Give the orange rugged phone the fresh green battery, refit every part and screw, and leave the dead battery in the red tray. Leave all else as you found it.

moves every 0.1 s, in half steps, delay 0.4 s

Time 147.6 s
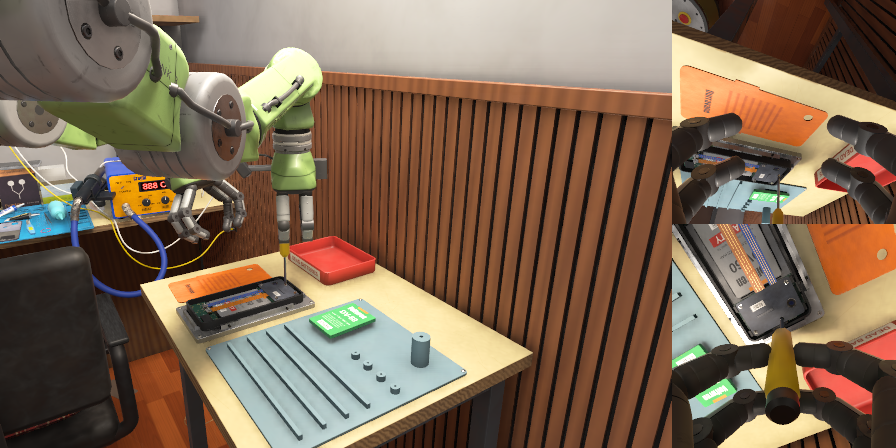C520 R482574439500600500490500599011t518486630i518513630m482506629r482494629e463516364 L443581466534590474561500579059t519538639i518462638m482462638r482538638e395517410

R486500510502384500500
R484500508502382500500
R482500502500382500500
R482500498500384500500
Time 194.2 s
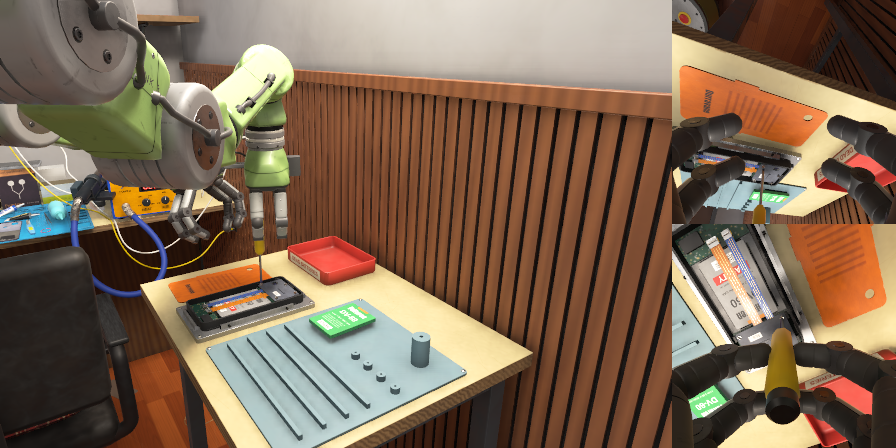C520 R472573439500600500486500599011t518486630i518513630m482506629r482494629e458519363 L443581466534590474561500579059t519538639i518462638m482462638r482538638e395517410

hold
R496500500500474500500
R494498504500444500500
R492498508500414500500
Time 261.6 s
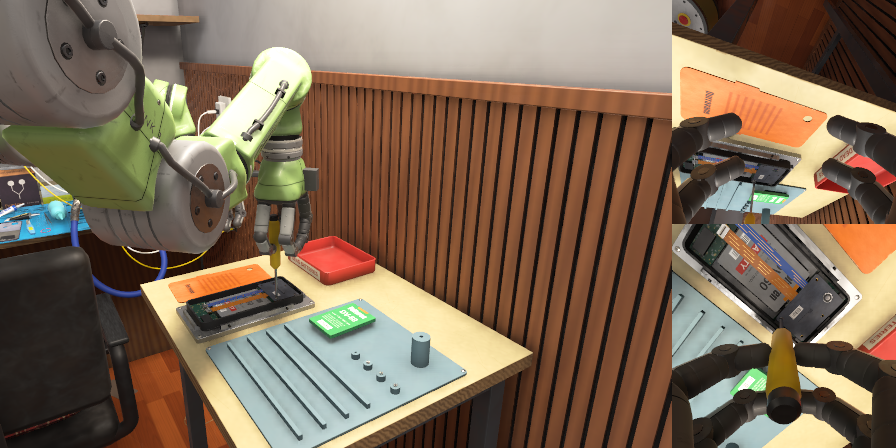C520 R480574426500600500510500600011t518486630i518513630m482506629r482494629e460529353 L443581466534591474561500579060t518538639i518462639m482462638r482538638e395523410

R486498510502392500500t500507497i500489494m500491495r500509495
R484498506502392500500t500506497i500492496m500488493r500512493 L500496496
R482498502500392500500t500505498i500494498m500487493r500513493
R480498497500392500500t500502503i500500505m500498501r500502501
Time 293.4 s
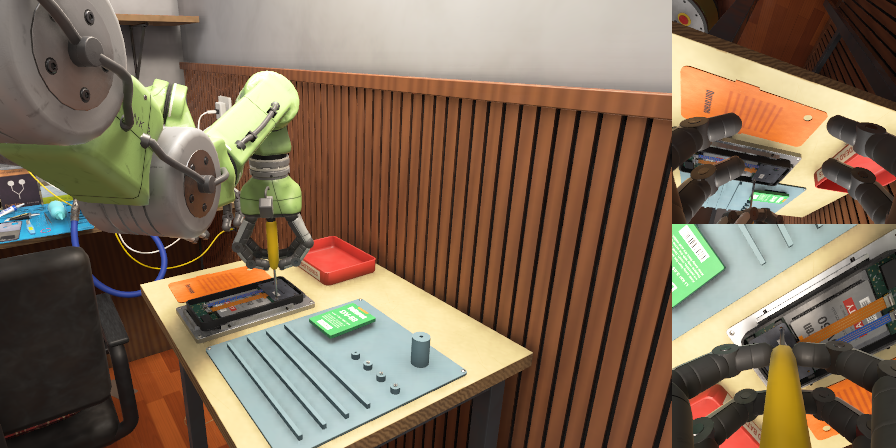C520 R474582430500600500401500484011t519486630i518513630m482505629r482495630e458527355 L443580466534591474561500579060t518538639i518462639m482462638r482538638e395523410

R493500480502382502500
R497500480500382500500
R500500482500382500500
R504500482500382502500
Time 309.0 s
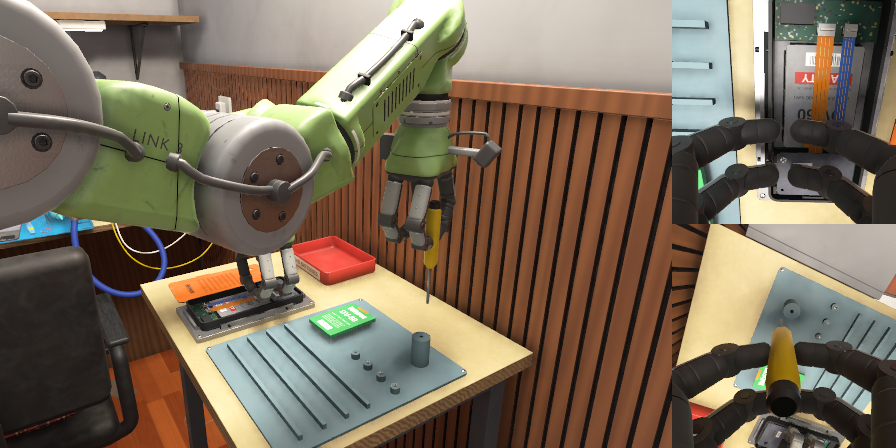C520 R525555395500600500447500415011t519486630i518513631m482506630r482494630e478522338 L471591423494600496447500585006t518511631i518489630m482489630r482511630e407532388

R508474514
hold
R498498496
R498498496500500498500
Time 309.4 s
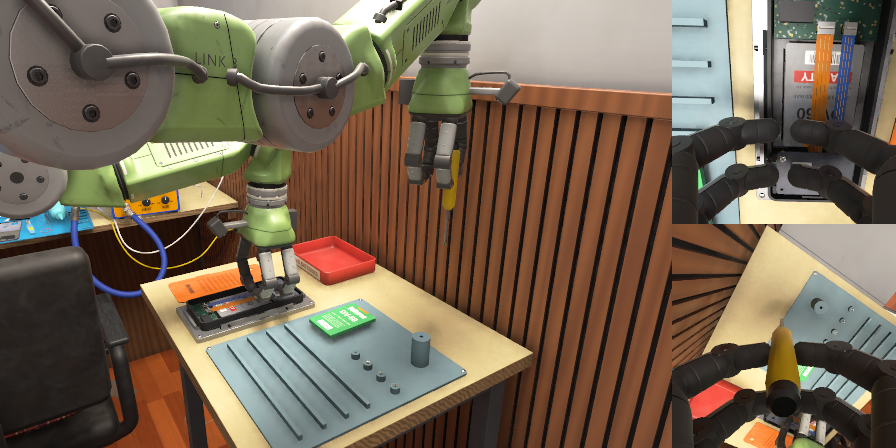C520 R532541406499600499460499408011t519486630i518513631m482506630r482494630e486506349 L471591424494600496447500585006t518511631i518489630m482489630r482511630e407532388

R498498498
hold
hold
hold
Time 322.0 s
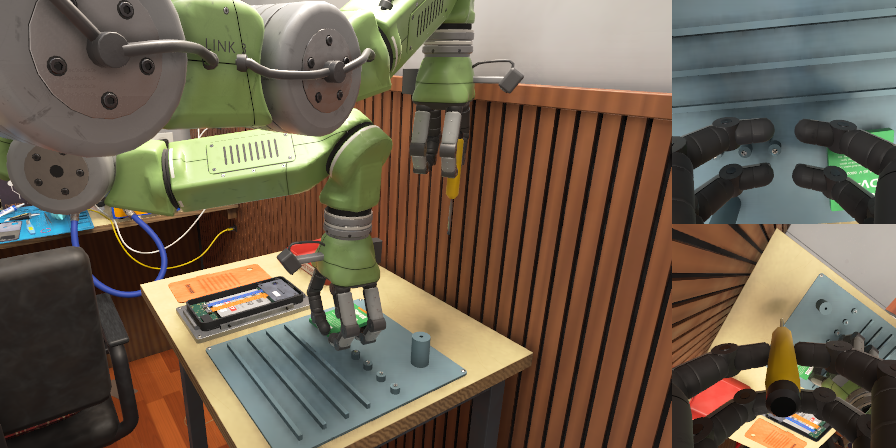C520 R532539407500600500461500408011t519486630i518513631m482506630r482494630e487503350 L500590393496600498461500592013t518514631i518485631m482485631r482514631e427528381

L458492565498588490500
L456494563496586492500
L456494563496584492500
L461492557496570494500
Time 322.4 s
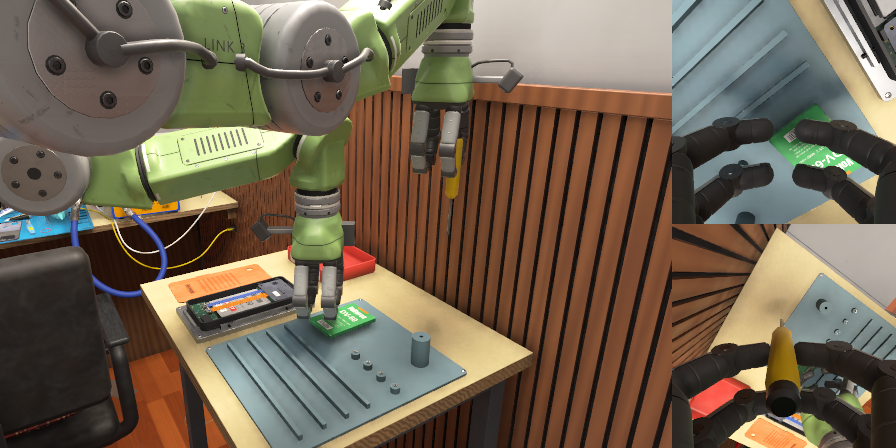C520 R532539407500600500461500408011t519486630i518513631m482506630r482494630e487503350 L492587406503600499521500598013t518514631i518485631m482485631r482514631e418529384

L467494549496550496500
Ri501485491 L473496541498528498500
Ri501485491 L479496537500512500500
Ri501485491 L485502528
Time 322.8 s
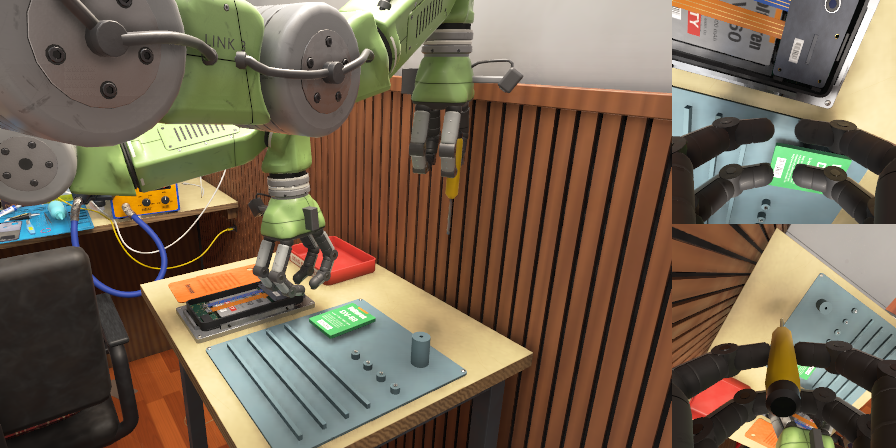C520 R532539407500600500461500408011t519486630i518513631m482506630r482494630e487504351 L484586420507599493574500568013t518514631i518485631m482485631r482514631e411528388

Ri501485491 L492508514
Ri501485491 L496510504
Ri501485491
Ri501485491
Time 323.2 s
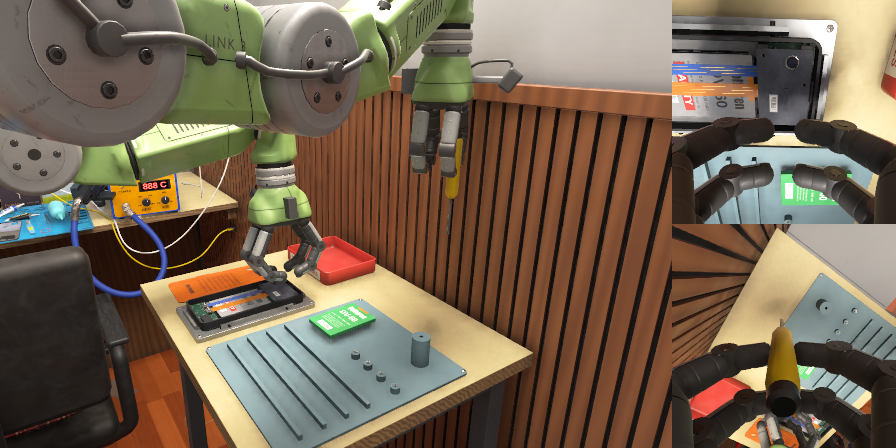C520 R532539407500600500461500408011t519486630i518513631m482506630r482494630e487504351 L478586429507599489585500553013t518514631i518485631m482485631r482514631e410526392

Ri501485491
Ri501485491
Ri501485491
Ri501485491
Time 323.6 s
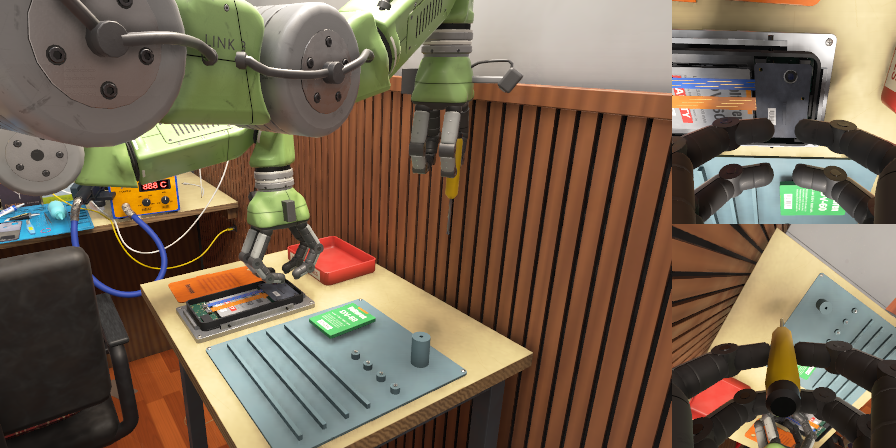C520 R532539407500600500461500408011t519486630i518513631m482506630r482494630e487504351 L478587430507599490585500553013t518514631i518485631m482485631r482514631e410527393

Ri501485491
Ri501485491
Ri501485491 L500508498e504514502
Ri501485491 L500526498
Ri501485491 L498532498
Ri501485491 L498526498
Ri501485491 L498518498
Ri501485491 L500510498
Ri501485491 L498506498
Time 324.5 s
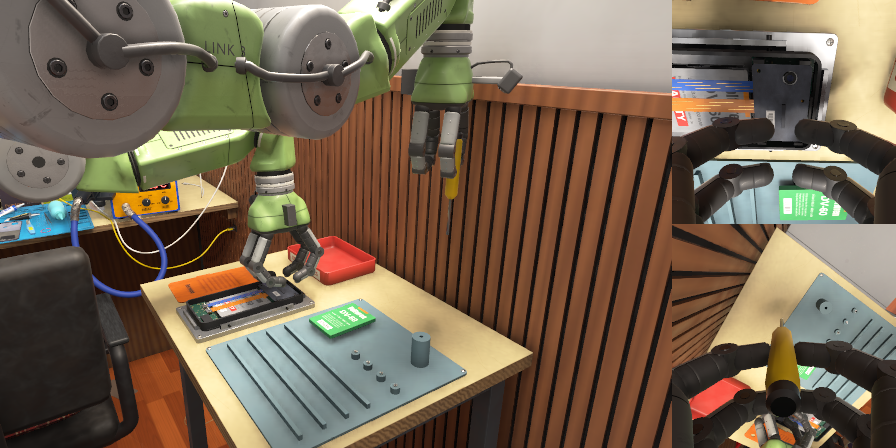C520 R532539407500600500461500408011t519486630i518513631m482506630r482494630e487504351 L478590430507599490585500553013t518514631i518485631m482485631r482514631e410529393

Ri501485491 L498502498
Ri501485491
Ri501485491
Ri501485491
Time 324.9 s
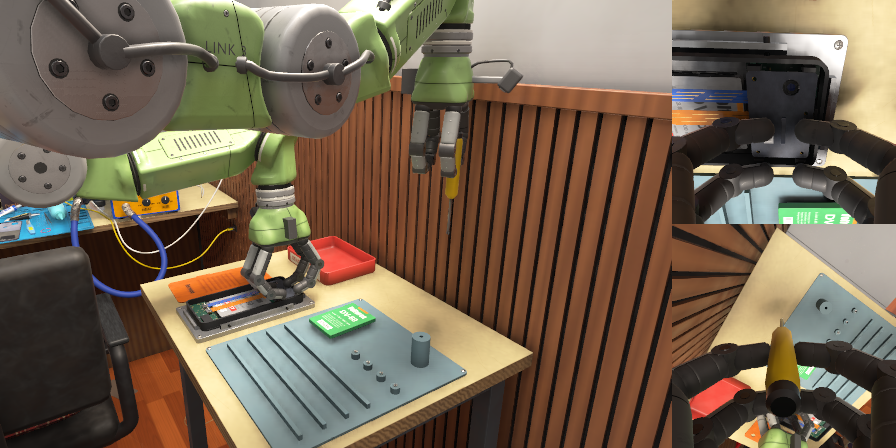C520 R532539407500600500461500408011t519486630i518513631m482506630r482494630e487504351 L478594430507599490585500553012t518514630i518486631m482485631r482514631e410530393

Ri501485491 Lt500496501i500505501m500505500r500495500
Ri501485491
Ri501485491 Lt500501500i500505500m500505500r500495500
Ri501485491 Li500505500m500505500r500495500
Ri501485491 Li500500499m500505500r500495500
Ri501485491 Lm500505500r500495500
Ri501485491 Lt500496499i500504498m500504497r500497497
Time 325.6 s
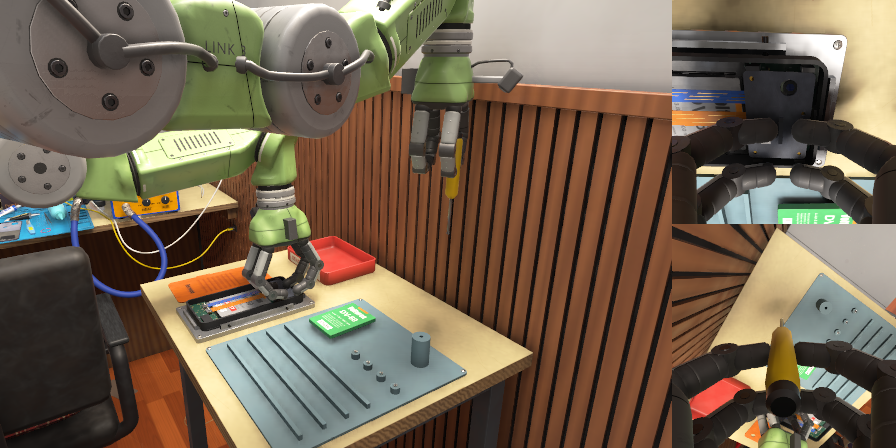C520 R532539407500600500461500408011t519486630i518513631m482506630r482494630e487504351 L478594430507599490585500553006t518511631i518489631m482488631r482511631e410530393

Ri502485491 Lt500494498i500509496m500507494r500493495
Ri502485491 Lt500492496i500512494m500510492r500490492
Ri502485491 Lt500494497i500510495m500510494r500490494
Ri502485491 Lt500495498m500510494
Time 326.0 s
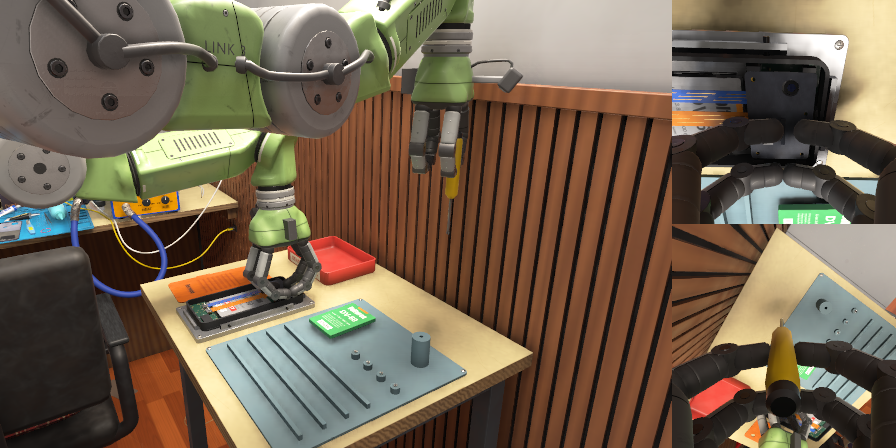C520 R532539407500600500461500408011t519486630i518513631m482506630r482494630e487504351 L478595430507599490585500553006t518514630i518491630m482493631r482507631e410530393

Ri502485491 Li500510495r500489494
Ri502485491 Lt500495498m500511494
Ri502485491
Ri502485491 Lt500495497i500511494
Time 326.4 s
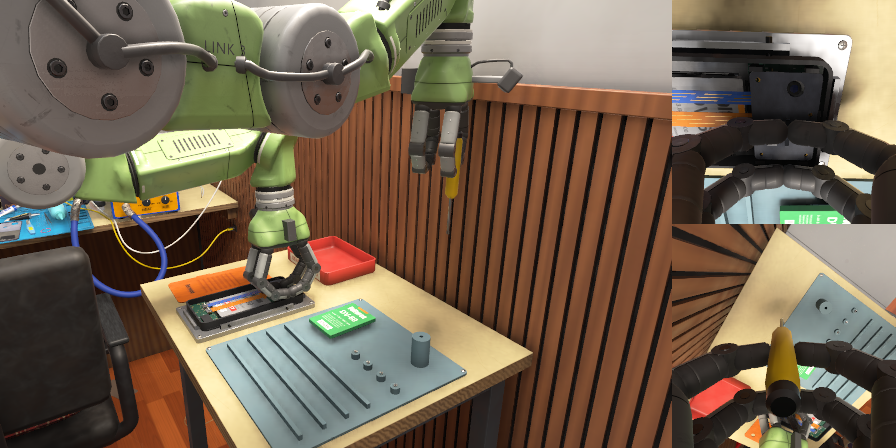C520 R532539407500600500461500408011t519486630i518513631m482506630r482494630e487504351 L478595430506599490584500553000t518509628i518495629m482494629r482506629e410531393

Ri502485491 L500498500
Ri502485491 L500496500
Ri502485491 L500494500
Ri502485491 L500490500
Ri502485491 L500484500
Ri502485491 L500478500
Ri502485491 L500482498
Ri502485491 L500490498t500493496m500512493r500488493
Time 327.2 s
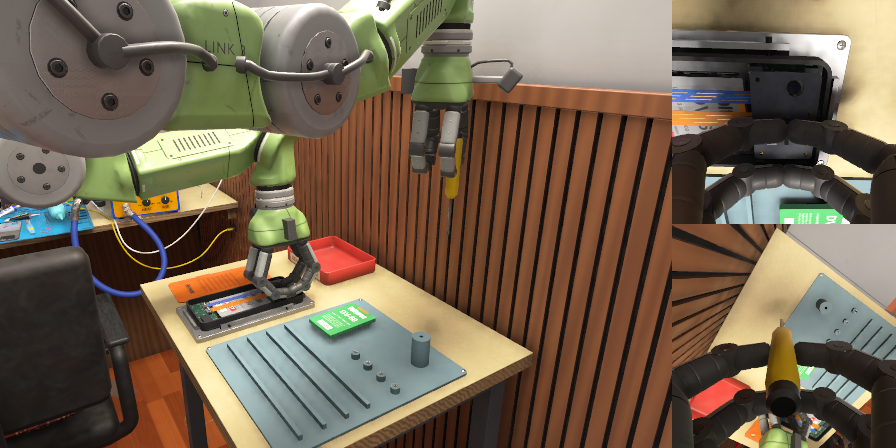C520 R532539407500600500461500408011t519486630i518513631m482506630r482494630e487504351 L478594430506599490584500554000t518509629i518495630m482494630r482506630e410530393

Ri502485491
Ri502485491
Ri502485491
Ri502485491
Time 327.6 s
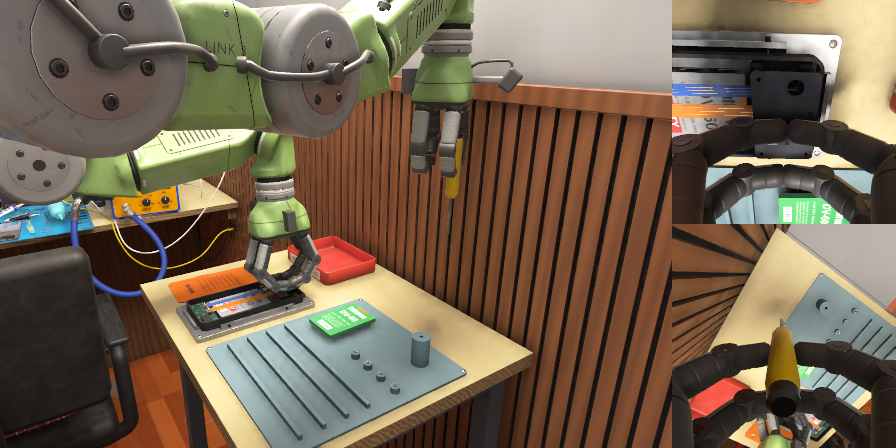C520 R532539407500600500461500408011t519486630i518513631m482506630r482494630e487504351 L478591430507599490585500553000t518509630i518495630m482494630r482506630e410530393

Ri502485491
Ri502485491
Ri502485491
Ri502485491 L498494492502492498500
Ri502485491 L500486482504478496500
Ri502485491 L503486466504456496500
Ri502485491 L507492448502430498500
Ri502485491 L508498440500414500500
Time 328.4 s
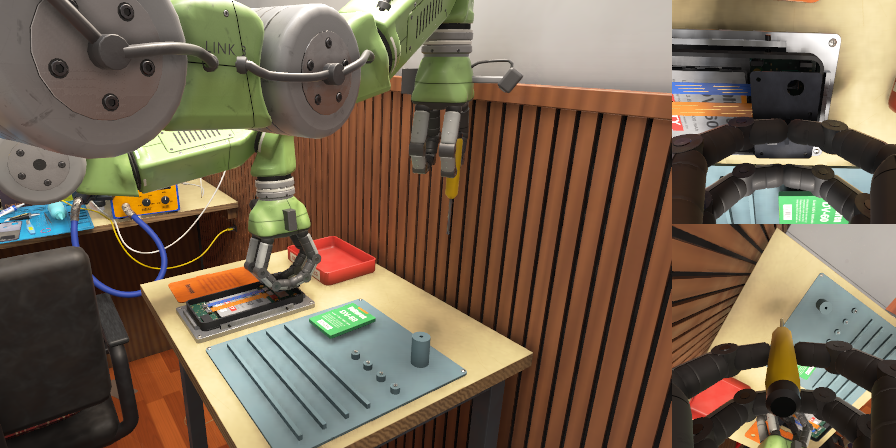C520 R532539407500600500461500408011t519486630i518513631m482506630r482494630e487504351 L478591430507599490583499555000t518509630i518495630m482494630r482506630e409530392

Ri502485491 L506498440500410500500
Ri502485491 L502500440500410500500
Ri502485491 L499500442500408500500
Ri502485491 L497500442500408500500
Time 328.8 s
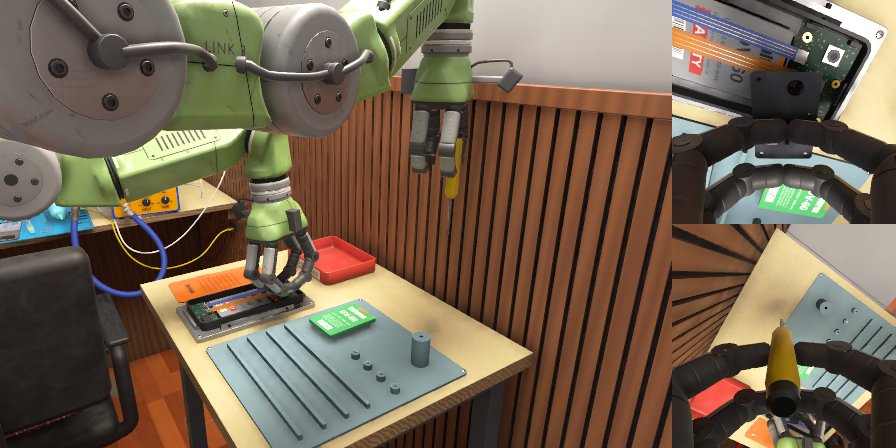C520 R532539407500600500461500408011t519486630i518513631m482506630r482494630e487504351 L479589422511599496557497582000t518509630i518495630m482494630r482506630e405532387

Ri502485491 L495498444498412500500
Ri502485491 L493504452498426500500
Ri502485491 L495514466500446500500
Ri502485491 L497526480500470500500
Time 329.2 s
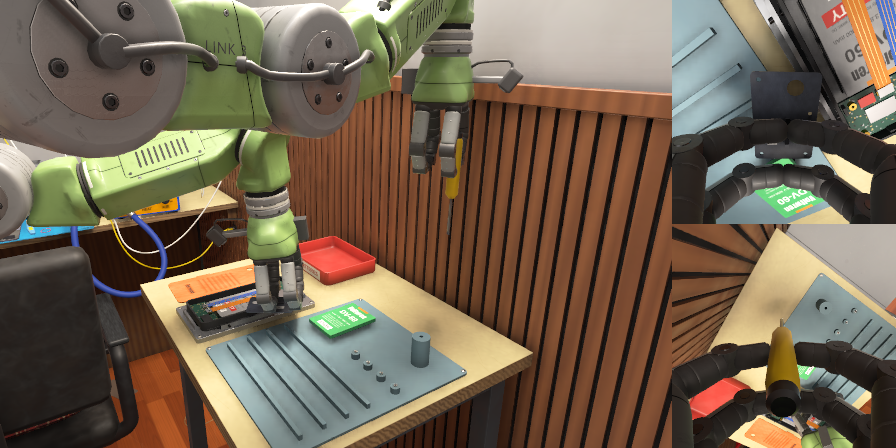C520 R532539407500600500461500408011t519486630i518513631m482506630r482494630e487504351 L480589408511599506486496599000t518509630i518495630m482494630r482506630e401537380

Ri502485491 L498530492498488500500
Ri502485491 L498528498
Ri502485491 L498520500
Ri502485491
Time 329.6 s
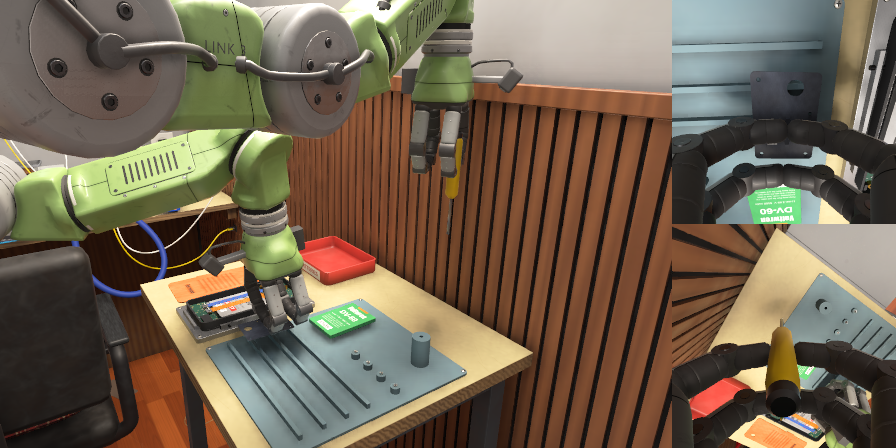C520 R532539407500600500461500408011t519486630i518513631m482506630r482494630e487504351 L479591401508599509449496586000t518509630i518495630m482494630r482506630e399538378

Ri502485491 L498502500
Ri502485491
Ri502485491
Ri502485491
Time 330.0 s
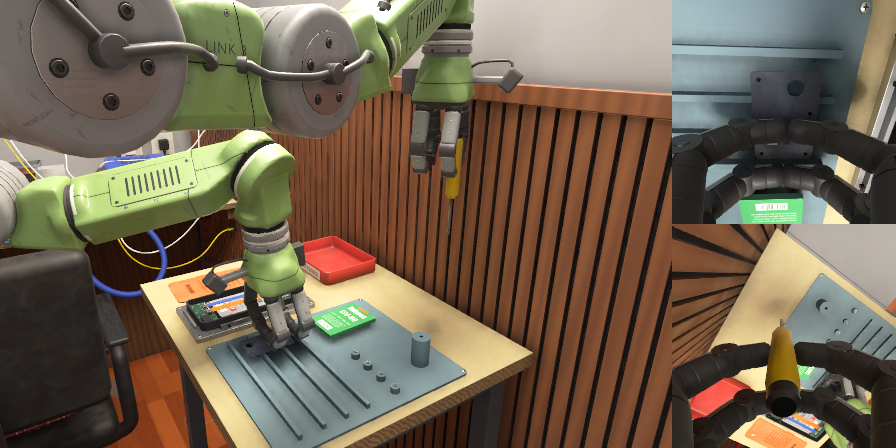C520 R532539407500600500461500408011t519486630i518513631m482506630r482494630e487504351 L479596401507599509446497584000t518509630i518495630m482494630r482506630e399540378

Ri502485491 Lt500497498i500506497m500506497r500494497
Ri502485491 Lt500499500i500501500m500501500r500499500
Ri502485491 Lt500501500i500499500m500499500r500501500
Ri502485491 Lt500502500i500497500m500498500r500502500
Ri502485491 Lt500505500i500492500m500494499r500507499
Ri502485491 Lm500494500r500506500
Ri502485491
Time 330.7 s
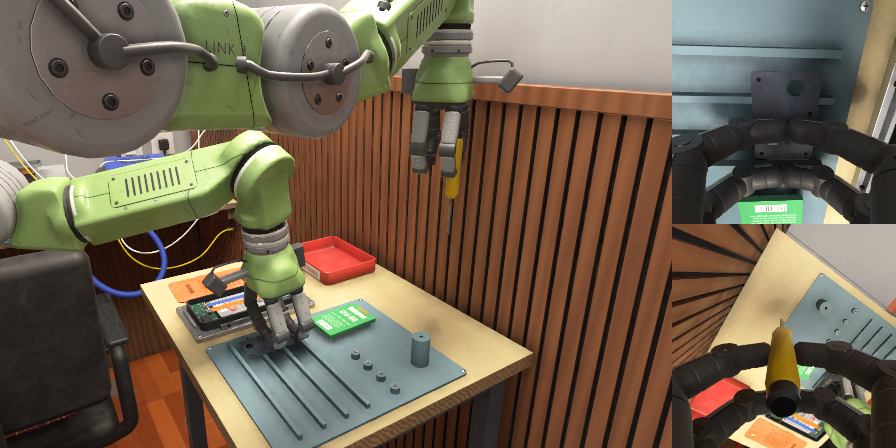C520 R532539407500600500461500408011t519486630i518513631m482506630r482494630e487504351 L479597401508599509446497584000t518509630i518495630m482494631r482506631e399540378

Ri502485491
Ri502485491 L498490498
Ri502485491 L498474498
Ri502485491 L500460502502510498500
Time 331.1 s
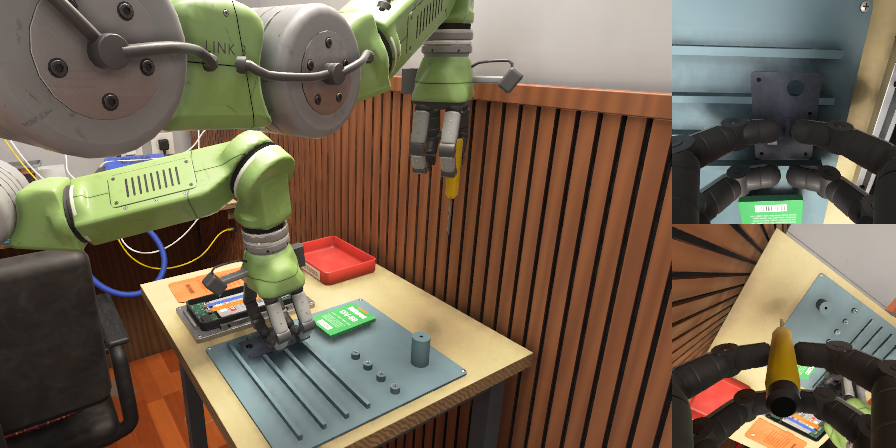C520 R532539407500600500461500408011t519486630i518513631m482506630r482494630e487504351 L479596401508599509446497584008t518513630i518489630m482489630r482511630e399540378

Ri502485491 L500452510500528498500
Ri502485491 L500460518500550500500
Ri502485491 L499480526498570500500
Ri502485491 L497496530498582500500
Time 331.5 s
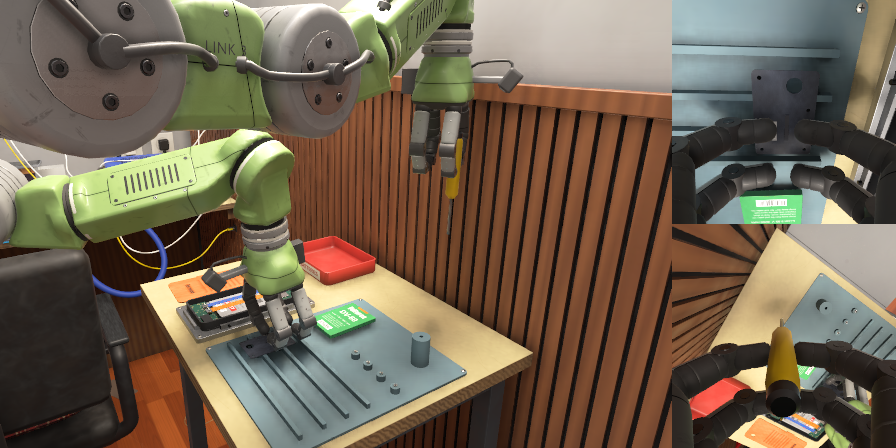C520 R532539407500600500461500408011t519486630i518513631m482506630r482494630e487504351 L479593401508599509447497585011t518514630i518487630m482487631r482513631e399539378

Ri502485491 L497498532498584500500
Ri502485491 L495498532500586500500
Ri502485491 L493498530500586500500
Ri502485491 L489500530500586500500
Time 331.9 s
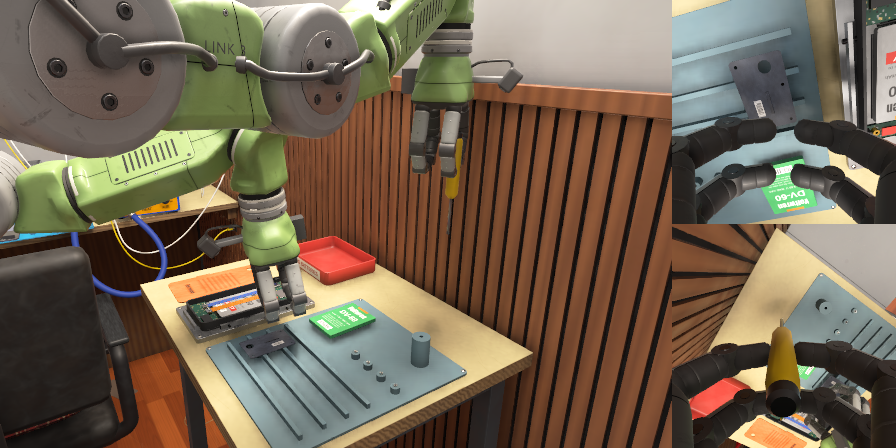C520 R532539407500600500461500408011t519486630i518513631m482506630r482494630e487504351 L479587404511599505478498597011t518514630i518487630m482487631r482513631e399537379

Ri502485491 L489498534498586500500
Ri502485491 L489498534498576500500
Ri502485491 L491498536500556500500
Ri502485491 L493498538502534500500
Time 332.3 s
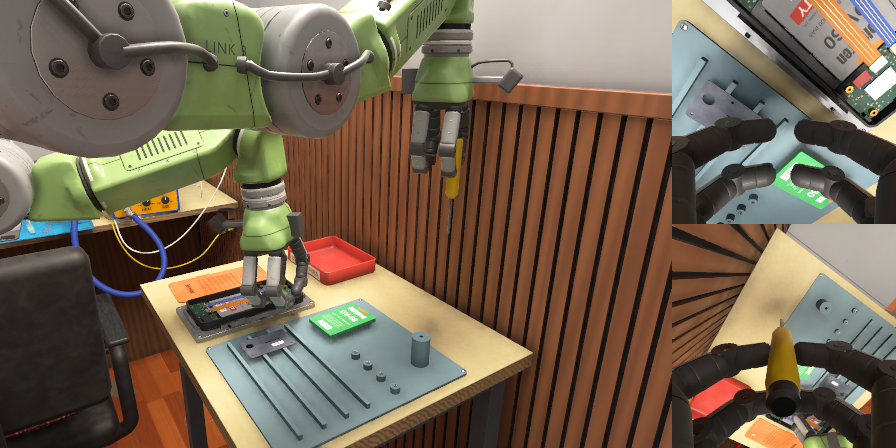C520 R532539407500600500461500408011t519486630i518513631m482506630r482494630e487504351 L479587411511599496539499592011t518514630i518487630m482487631r482513631e401535382

Ri502485491 L495500538500516500500
Ri502485491 L495504530
Ri502485491 L498510514
Ri502485491 L498510504
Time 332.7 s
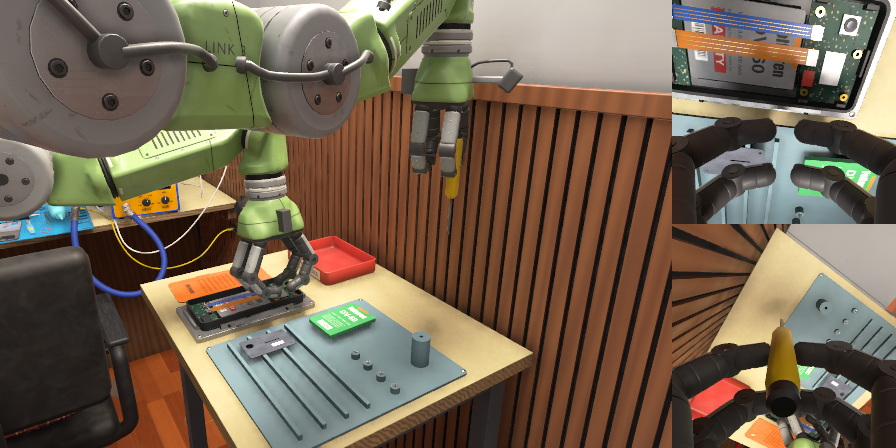C520 R532539407500600500461500408011t519486630i518513631m482506630r482494630e487504351 L477587418508599490581500559011t518514630i518487630m482487631r482513631e405531387

Ri502485491 L498504500502500500500
Ri502485491 L498500498
Ri502485491
Ri502485491
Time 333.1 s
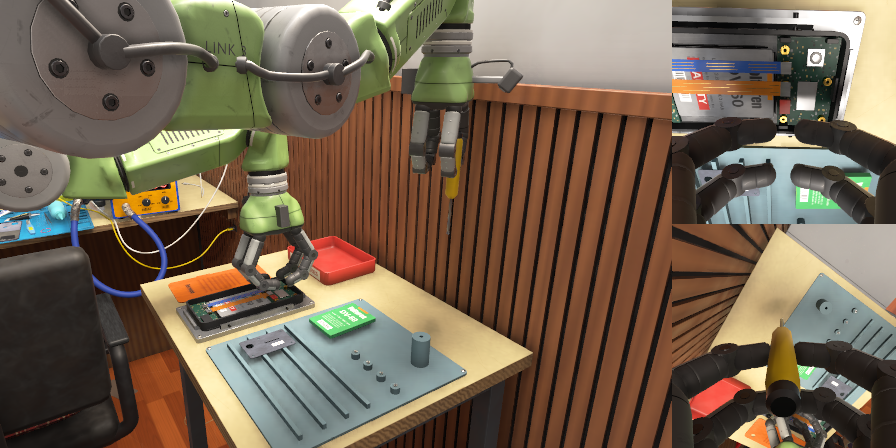C520 R532539407500600500461500408011t519486630i518513631m482506630r482494630e487504351 L476588425507599489585500553011t518514630i518487630m482487631r482513631e407531390

Ri502485491
Ri502485491
Ri502485491
Ri502485491
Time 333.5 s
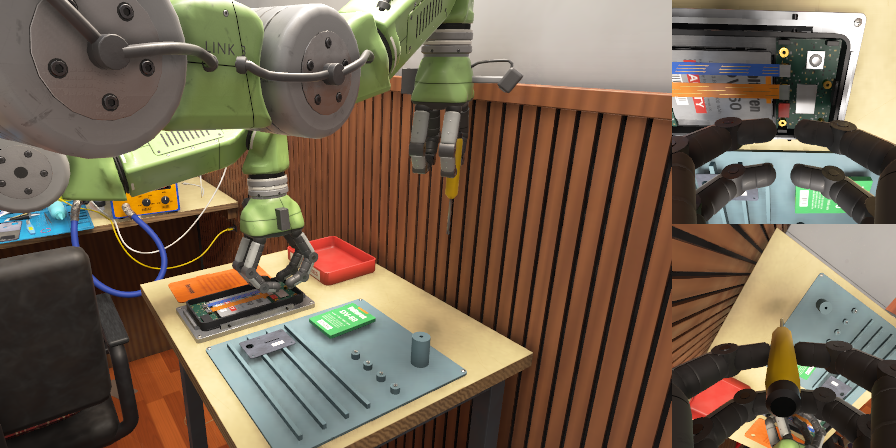C520 R532539407500600500461500408011t519486630i518513631m482506630r482494630e487504351 L476589425507599490585500553011t518514630i518487630m482487631r482513631e407531390

Ri502485491 L498506498
Ri502485491 L498522500
Ri502485491 L500528500
Ri502485491 L500522500
Ri502485491 L500512498
Ri502485491 L498508498
Ri502485491 L498504498
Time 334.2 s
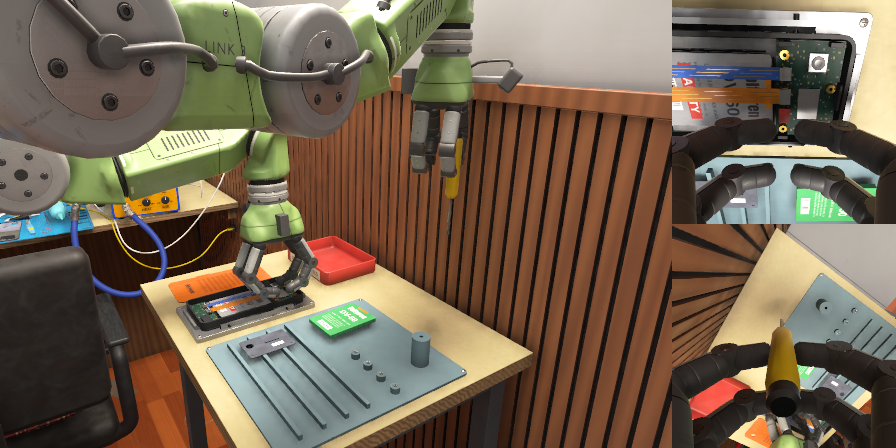C520 R532539407500600500461500408011t519486630i518513631m482506630r482494630e487504351 L476592425506599490585500553011t518514630i518487630m482487631r482513631e407531390

Ri502485491
Ri502485491
Ri502485491
Ri502485491
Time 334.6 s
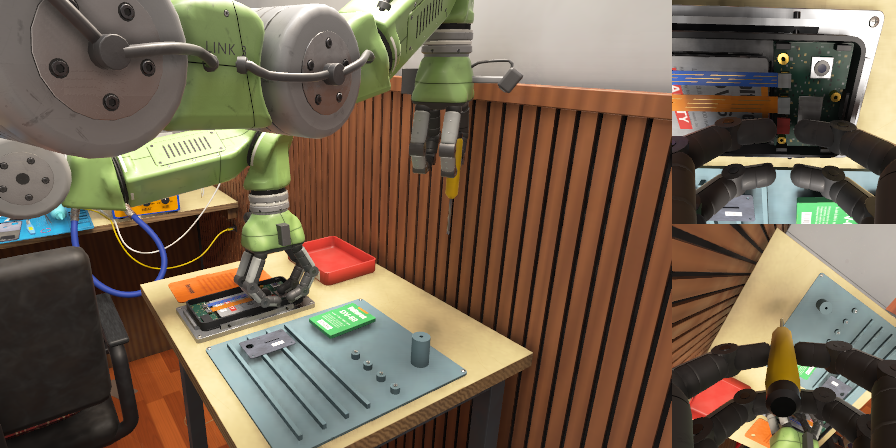C520 R532539407500600500461500408011t519486630i518513631m482506630r482494630e487504351 L476595425506599489585500553011t518514630i518487630m482487631r482513631e407533390

Ri502485491 Lt500494500i500505500m500505500r500495500
Ri502485491
Ri502485491 Lm500505500r500495500
Ri502485491 Lt500496501i500499500m500505500r500495500
Ri502485491 Lt500500499i500503498m500503498r500497498
Ri502485491 Lt500495496i500511494m500509494r500492494
Ri502485491 Lt500492493i500517489m500514490r500486490
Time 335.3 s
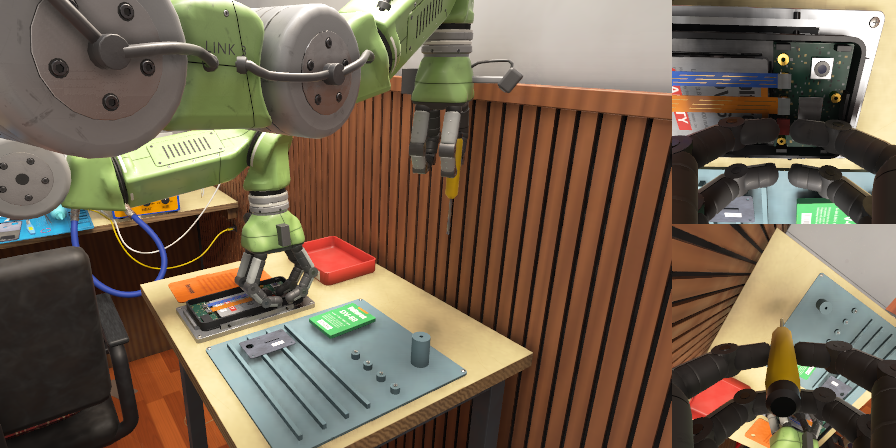C520 R532539407500600500461500408011t519486630i518513631m482506630r482494630e487504351 L476595425507599490585500553004t518509630i518489631m482491631r482509631e407533390

Ri502485491 Lt500489492i500519488m500515489r500485489
Ri502485491 Lt500488492i500519488m500516490r500484490
Ri502485491
Ri502485491
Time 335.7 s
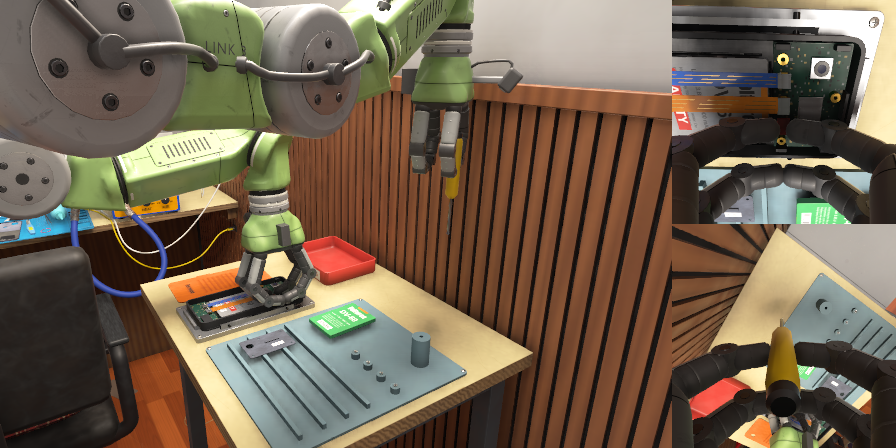C520 R532539407500600500461500408011t519486630i518513631m482506630r482494630e487504351 L476595425507599490585500553003t518509630i518489631m482494630r482506629e407533390

Ri502485491 Li500520487
Ri502485491
Ri502485491
Ri502485491 L500498498
Ri502485491 L500496498
Ri502485491 L500494498
Ri502485491 L500490500
Ri502485491 L500488500
Ri502485491 L500484498
Ri502485491 L500476498
